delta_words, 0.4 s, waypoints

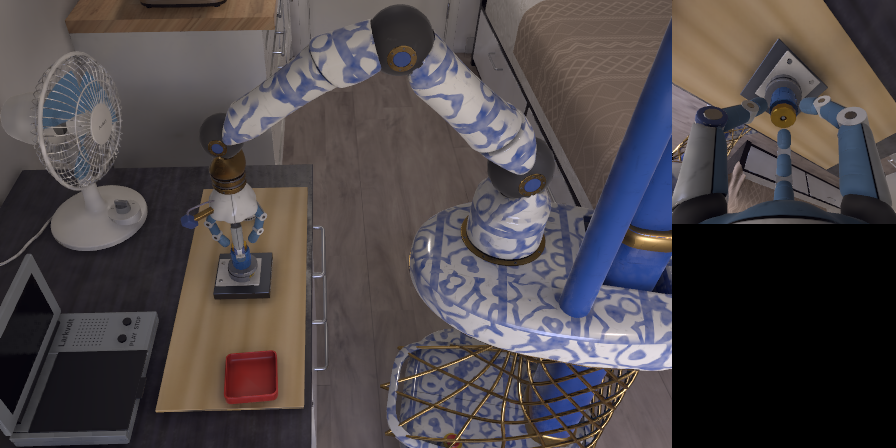R -192 804 796, -1 100 0, -20 0 98, 43, tips 0 -30 146, 25 15 146, -26 15 146. Base. Camera 911, -1 69 73, 100 1 0

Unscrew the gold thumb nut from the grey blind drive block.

R up 3 away 1 cw 55 open 1t500500500i501500500m500500500 B500500500
